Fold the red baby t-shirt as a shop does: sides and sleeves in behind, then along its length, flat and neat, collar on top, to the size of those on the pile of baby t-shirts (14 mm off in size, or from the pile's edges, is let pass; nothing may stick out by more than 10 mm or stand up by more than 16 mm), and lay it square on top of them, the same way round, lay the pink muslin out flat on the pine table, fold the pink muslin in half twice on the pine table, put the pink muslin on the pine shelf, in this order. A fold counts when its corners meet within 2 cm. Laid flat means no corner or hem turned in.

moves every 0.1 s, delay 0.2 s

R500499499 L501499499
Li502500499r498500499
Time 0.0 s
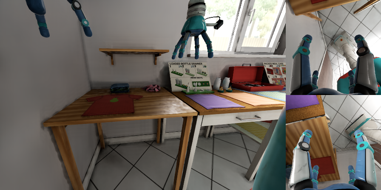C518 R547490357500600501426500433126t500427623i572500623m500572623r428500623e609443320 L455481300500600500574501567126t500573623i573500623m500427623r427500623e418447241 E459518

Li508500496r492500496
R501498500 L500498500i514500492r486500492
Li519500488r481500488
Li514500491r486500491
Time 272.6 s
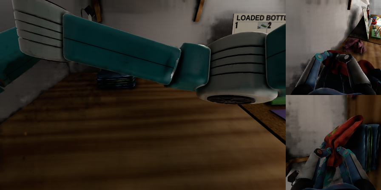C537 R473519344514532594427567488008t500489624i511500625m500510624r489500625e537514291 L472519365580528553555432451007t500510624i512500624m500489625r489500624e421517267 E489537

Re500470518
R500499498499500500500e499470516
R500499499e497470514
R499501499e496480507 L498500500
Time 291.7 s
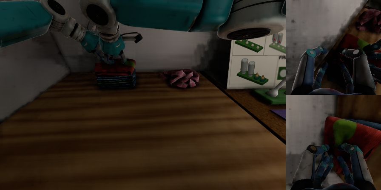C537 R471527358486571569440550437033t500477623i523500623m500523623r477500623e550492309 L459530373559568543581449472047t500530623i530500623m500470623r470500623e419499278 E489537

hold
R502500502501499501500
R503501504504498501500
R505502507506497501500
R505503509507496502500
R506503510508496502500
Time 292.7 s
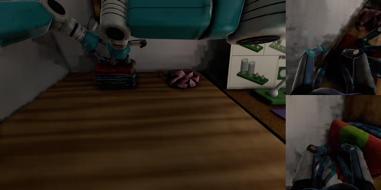C537 R473529364478560577443556440033t500477623i523500623m500523623r477500623e556494310 L459530373559568543581449472047t500530623i530500623m500470623r470500623e419499278 E489537

hold
hold
R500499500
R500500500
R500502500
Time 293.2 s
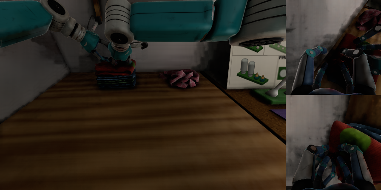C537 R474529364477558578444557441033t500477623i523500623m500523623r477500623e557495310 L459530373559568543581449472047t500530623i530500623m500470623r470500623e419499278 E489537

R500503500
R500503500
R500502500
R500502500
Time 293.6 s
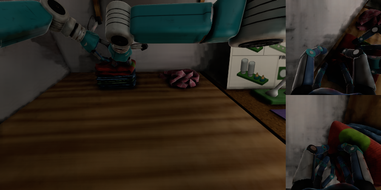C537 R474531365477558578443557441033t500477623i523500623m500523623r477500623e557496310 L459530373559568543581449472047t500530623i530500623m500470623r470500623e419499278 E489537

R501503500
R501502500
R500501500
hold
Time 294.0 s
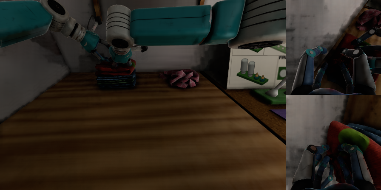C537 R474532365477558578444557441033t500477623i523500623m500523623r477500623e557496309 L459530373559568543581449472047t500530623i530500623m500470623r470500623e419499278 E489537

hold
Rm500501500
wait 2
Ri500500499m500502500
hold
Rm500502501
Ri501500500m500502501
R501500499
Ri501500501m500502501
R500501500 L499498499
L497497498
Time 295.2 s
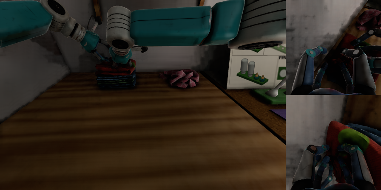C537 R474533365477558578443557441033t500477623i523500622m500523623r477500623e557497309 L459530373559568543581449472047t500530623i530500623m500470623r470500623e419499278 E489537

L495497497
Rm500503501 L495497496
L495497496
L495498497
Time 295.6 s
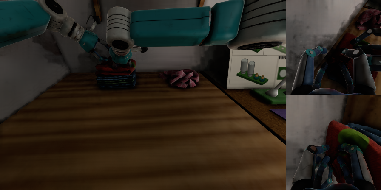C537 R473533365477558578443557441033t500477623i523500623m500522623r477500623e557497309 L458530372559568543581449472047t500530623i530500623m500470623r470500623e418499278 E489537

L495498497
L495497497
L495497496
Rm500504501 L496497496
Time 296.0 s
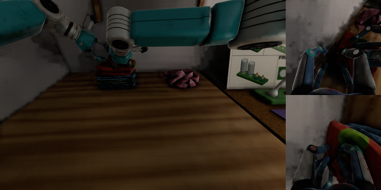C537 R473533365477558578443557441033t500477623i523500623m500523623r477500623e557497309 L455529371559568543581449472047t500530623i530500623m500470623r470500623e416500277 E489537

L497498498
hold
L500498499
L500498499
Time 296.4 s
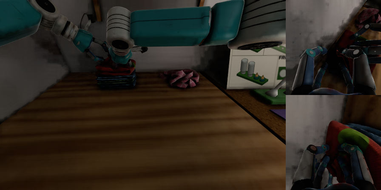C537 R473533365477558578443557441033t500477623i523500623m500523623r477500623e557497309 L454529370559568543581449472047t500530623i530500623m500470623r470500623e414501276 E489537

hold
hold
L500497501501498499500
L500496502501495499500
L500496503502492498500
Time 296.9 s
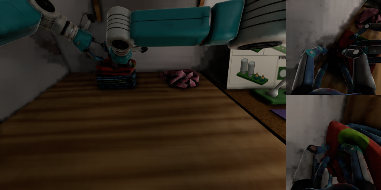C537 R473533365477558578443557441033t500477623i523500623m500523623r477500623e557497309 L454529370559568543581449472047t500530623i530500623m500470623r470500623e414501276 E489537

L501495504503490497500
L500495503503489497500
Rm500504501 L500495502503490497500
L499496501502490498500
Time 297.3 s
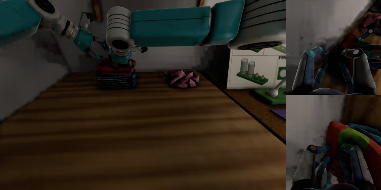C537 R473533365477558578443557441033t500477623i523500623m500523623r477500623e557497309 L454528372556565551582447479047t500530623i530500623m500470623r470500623e414504274 E489537

L499497500502490498500
L499497499503489498500
L498497499502489499500
L496497499502489499500
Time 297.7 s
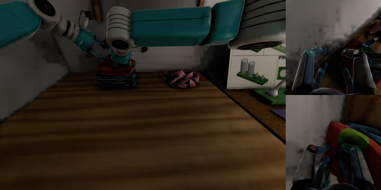C537 R474533365477558578443557441033t500477623i523500623m500523623r477500623e557497309 L453526373549561562583445490047t500530623i530500623m500470623r470500623e413509271 E489537

L495497500502490499500
L495498499502490499500
L494497499502489499500
L494498499502490499500
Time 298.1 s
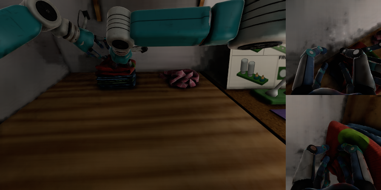C537 R474533365477558578443557441033t500477623i523500623m500523623r477500623e557497309 L451526373540559571582443501047t500530623i530500623m500470623r470500623e413513268 E489537

L494498499502491499500
L496498499502493499500e500504496
L497498499501496499500
L498498500500498500500
